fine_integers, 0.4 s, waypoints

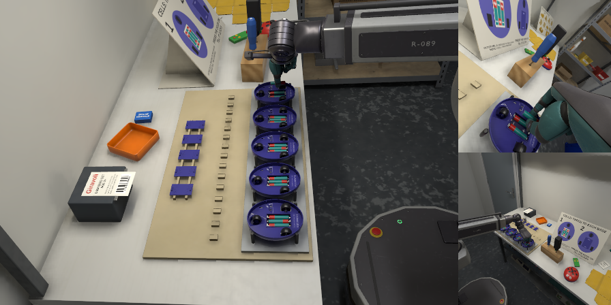R 557 -226 80, 0 0 -100, 0 -100 0, 0, tips 15 38 121, 17 59 122, 7 33 75, -8 29 68, -17 31 60. Base. Camera 546 790 778, 13 -71 -69, -99 -8 -10
55664,-22550,7954,31388,-19,-11,0,1544,3771,12132,1661,5899,12170,727,3266,7517,-794,2916,6783,-1711,3124,6014,0,0,0

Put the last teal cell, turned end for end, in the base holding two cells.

55797,-21736,6554,31878,-536,-22,0,1613,4372,11924,1635,5387,11985,730,3263,7502,-810,2915,6660,-1580,3051,6177,-10,9,2
